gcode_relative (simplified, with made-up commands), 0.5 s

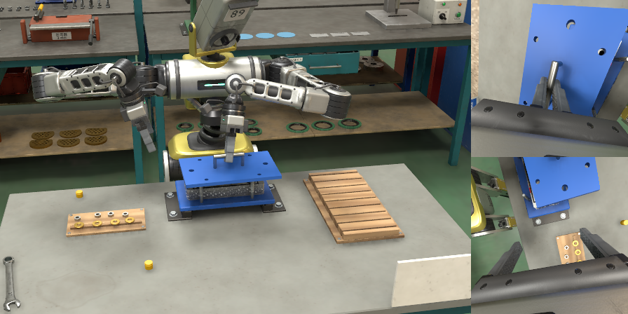R 318 -217 232, 0 31 -95, 100 0 0, 110. L 372 -1 180, 39 -15 -91, -92 -4 -38, 12. Base. Camera 1961 -243 1002, -88 14 -45, 16 99 1

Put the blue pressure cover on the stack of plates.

T2 G91 G1 X-47.7 Y-6.0 Z-0.3 A0.1 B0.1 C-1.5 S0.0
